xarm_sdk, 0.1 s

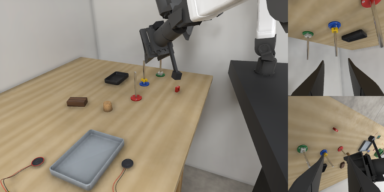R 360 -314 190, 21 58 -79, -13 81 57, 50. L 477 -175 128, 55 -63 -55, 75 66 -1, 50. Camera 353 502 366, 20 -85 -49, -98 -22 -2
right.set_servo_cartesian([359.5, -314.1, 190.1, 144.2, 14.2, 178.9])
right.set_gripper_position(562)
left.set_servo_cartesian([476.9, -175.4, 128.1, -178.5, 56.4, 132.7])
left.set_gripper_position(572)

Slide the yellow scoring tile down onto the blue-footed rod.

right.set_servo_cartesian([359.6, -314.2, 190.1, 144.0, 14.2, 178.9])
left.set_servo_cartesian([467.6, -164.9, 136.6, -178.5, 55.5, 132.7])
